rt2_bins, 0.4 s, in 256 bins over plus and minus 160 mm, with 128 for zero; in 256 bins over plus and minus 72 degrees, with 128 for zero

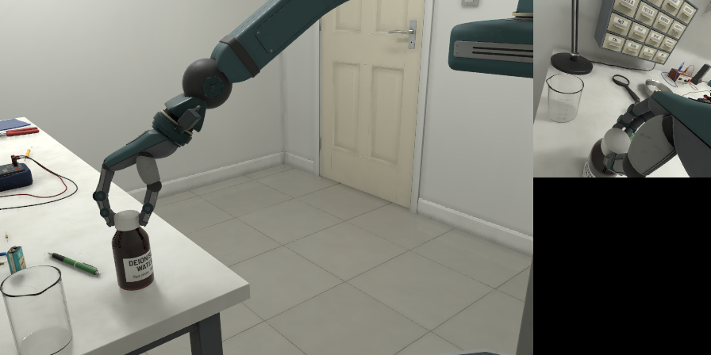R 271 765 112, -22 24 -94, 64 77 5, 29, tips 14 25 124, 24 69 126, 6 68 124. Camera -406 991 417, 76 -55 -34, -60 -80 -4

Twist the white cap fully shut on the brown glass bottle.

0 129 129 136 128 128 128 164 124 96 139 131 146 133 129 145 133
